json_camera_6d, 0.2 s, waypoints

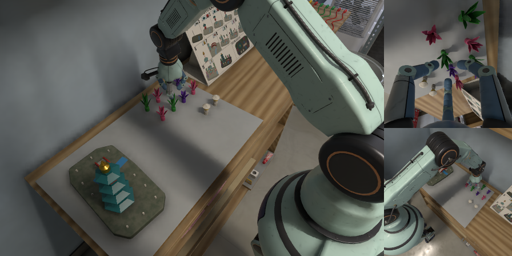R -76 -144 978, 0 54 84, 3 -84 54, 42, tips 0 -29 146, 25 15 147, -25 15 146. Base. Camera 1516, 0 -66 -75
{"arm": {"position": [-0.076, -0.144, 0.978], "rotation": [-0.999, -0.027, 0.019, 0.033, -0.844, 0.536], "gripper": 0.042, "thumb": [0.000, -0.029, 0.146], "index": [0.025, 0.015, 0.147], "middle": [-0.025, 0.015, 0.146]}, "base": [0.000, 0.000, 0.000]}

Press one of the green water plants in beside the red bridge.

{"arm": {"position": [-0.076, -0.111, 1.016], "rotation": [-0.999, -0.029, 0.022, 0.036, -0.846, 0.533], "gripper": 0.042, "thumb": [0.000, -0.029, 0.146], "index": [0.025, 0.015, 0.146], "middle": [-0.025, 0.015, 0.146]}, "base": [0.000, 0.000, -0.001]}
